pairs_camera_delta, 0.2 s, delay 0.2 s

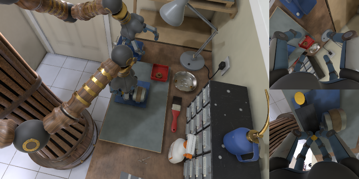R -58 13 840, -4 49 87, 29 84 -46, 18, tips 0 -19 178, 19 0 178, 0 19 178, -19 0 179. L 49 -267 881, 50 30 82, 10 -95 29, 119, tips 0 69 179, 69 0 179, 0 -69 179, -70 0 179. Camera 876, 4 -49 -87

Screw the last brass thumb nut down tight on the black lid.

R: position x=+0 y=-1 z=+0 rotation rx=-0.7 ry=+6.1 rz=+10.8 grip=-15 thumb thumb_x=+0 thumb_y=+19 thumb_z=-12 index index_x=-27 index_y=+0 index_z=-18 middle middle_x=-1 middle_y=-26 middle_z=-17 ring ring_x=+28 ring_y=-1 ring_z=-18 | L: position x=+0 y=+0 z=+0 grip=+1 thumb thumb_x=+0 thumb_y=+0 thumb_z=+0 index index_x=+0 index_y=+0 index_z=+0 middle middle_x=+0 middle_y=+0 middle_z=+0 ring ring_x=+0 ring_y=+0 ring_z=+0
